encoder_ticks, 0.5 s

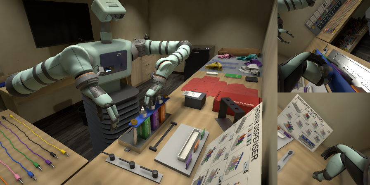R joints 61 72 -31 98 97 -93 58, 569 -327 282, 0 0 -100, 100 9 0, 48, tips 13 9 105, 20 69 105, 6 70 105. L joints 87 48 -80 109 104 -52 10, 423 -8 159, -1 1 -100, -13 99 1, 28, tips 13 -19 104, 20 -60 105, 6 -60 105. Torso joints 254. Base. Camera 943 -502 544, -72 57 -40, 64 76 -6
2742,2864,1695,3158,3151,986,2706,48,13,9,105,20,69,105,6,70,105,3040,2591,1139,3292,3226,1455,2163,28,13,-19,104,20,-60,105,6,-60,105,254,0,0,2048

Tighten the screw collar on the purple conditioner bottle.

2741,2866,1696,3160,3152,986,2706,48,13,9,105,20,69,105,6,71,105,3017,2429,1229,2998,3727,996,1494,14,14,-42,97,19,-49,102,5,-48,101,254,0,0,2048
